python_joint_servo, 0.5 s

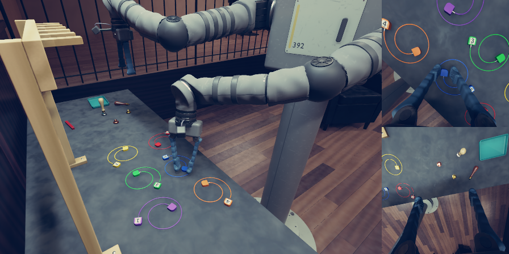R joints 80 11 76 91 50 134 49, 364 -664 240, 0 0 -100, -33 -95 0, 124. L joints 69 -22 -97 51 91 -98 132, 498 -212 17, 19 9 -98, 41 -91 0, 25. Camera 893 152 484, -66 -56 -50, -64 76 0
right.servo_j([1.398, 0.194, 1.325, 1.597, 0.869, 2.346, 0.857])
right.gripper.move(0.124)
left.servo_j([1.197, -0.388, -1.686, 0.889, 1.594, -1.711, 2.301])
left.gripper.move(0.025)

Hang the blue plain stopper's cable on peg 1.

right.servo_j([1.397, 0.194, 1.325, 1.595, 0.870, 2.346, 0.858])
left.servo_j([1.186, -0.388, -1.691, 0.884, 1.579, -1.697, 2.294])
left.gripper.move(0.015)
